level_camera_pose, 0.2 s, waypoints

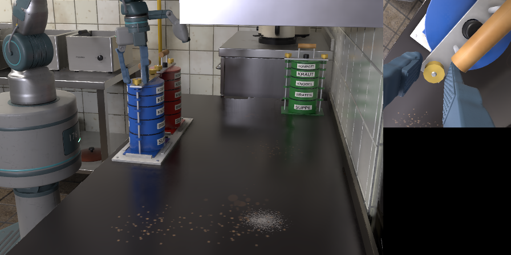R -140 268 1242, 7 100 1, 98 -7 20, 33. Base. Camera 505, 0 32 95, 100 0 0
R465567561507600501598493520033 B500500500

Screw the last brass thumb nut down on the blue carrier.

R464567562505600505576493565000
